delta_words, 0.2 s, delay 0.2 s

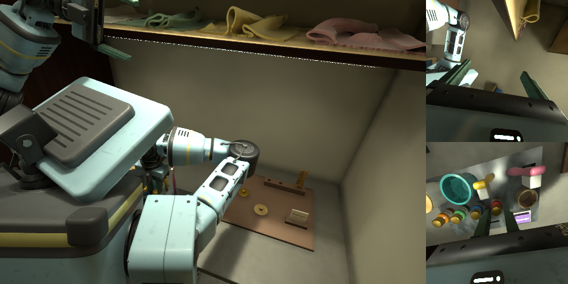R -199 633 596, 0 100 1, 93 0 -36, 29. L -189 86 557, 92 32 -21, 31 -95 -4, 110. Base. Camera 734, 2 57 82, 100 -3 0

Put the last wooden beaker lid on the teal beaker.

R right 71 up 29 near 4 tipnear 1 close 3 L right 0 B500500500
